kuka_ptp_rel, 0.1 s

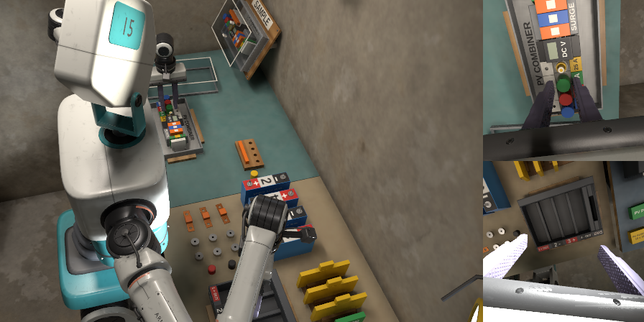R joints 101 80 -69 130 -66 113 -100, 289 -330 267, 0 0 -100, -42 -91 0, 128. L joints 68 112 -83 123 89 -74 -78, 250 498 80, 0 1 -100, -100 0 0, 34. Torso joints 307. Base. Camera 71 -748 1187, 24 62 -75, 95 -30 6

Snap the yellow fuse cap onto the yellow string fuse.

L: PTP_REL {A1 0.45, A2 -0.76, A3 2.10, A4 0.82, A5 0.81, A6 -2.21, A7 1.61}
